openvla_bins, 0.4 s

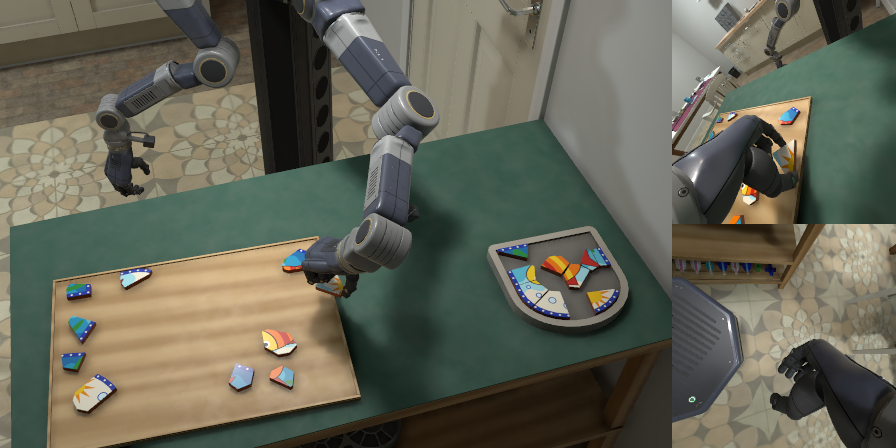R -500 -113 2071, 28 19 94, -39 92 -7, 32, tips 15 23 124, 21 70 125, 4 70 125, -12 70 122, -28 73 109. L -2 103 1399, 2 68 73, 74 48 -46, 25, tips 15 -20 124, 15 -75 125, 6 -45 63, -10 -42 56, -22 -42 51. Base. Camera 1984, -2 -68 -74

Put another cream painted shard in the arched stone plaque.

128 128 128 128 128 128 84 128 128 128 128 128 128 128 128 128 128 128 128 128 128 128 155 129 126 127 63 57 25 128 128 128 128 128 128 128 128 128 128 128 128 128 128 128 128 128 128
